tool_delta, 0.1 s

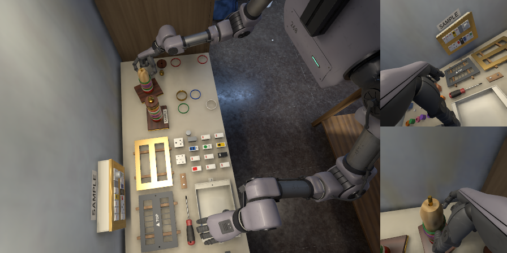R -227 918 641, -12 84 -54, -94 8 33, 36, tips 16 12 114, 24 81 116, 5 45 64, -12 42 56, -28 40 52. L 85 804 -31, 0 100 0, 95 0 30, 96, tips 15 12 123, 26 -105 124, 5 -106 125, -16 -106 122, -40 -102 103. Base. Camera 1062, 0 93 36, 100 0 0

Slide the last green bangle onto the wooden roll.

R475489473504499493508t500494509i501507509m500498507r500499505l500499504 L500500500 B500500500
